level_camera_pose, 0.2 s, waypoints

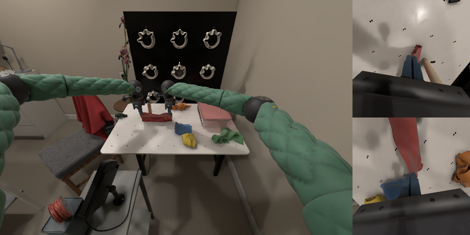R -49 533 771, 0 99 10, 0 -10 99, 2. L -258 532 772, 0 100 10, 0 -10 100, 2. Base. Head 2 36. Camera 637, 0 60 80, 100 0 0
R488633443500599510500490599002 L435633443500600510500490600002 B500500500 E500500

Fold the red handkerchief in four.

R488637437500599514500486599000 L435637437501599515500485599003
